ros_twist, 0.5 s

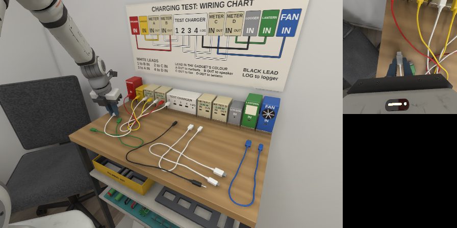R 612 -138 27, 23 -11 -97, -45 -89 0, 16. Base. Camera -108 -260 398, 85 -16 -50, -21 -98 -5

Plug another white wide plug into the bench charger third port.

twist: {linear: {x: -0.027, y: -0.052, z: 0.182}, angular: {x: 0.00, y: -0.01, z: -0.07}}
gripper: {position: 0.000}
cmd_vel: {linear: {x: 0.000, y: 0.000}, angular: {z: 0.000}}
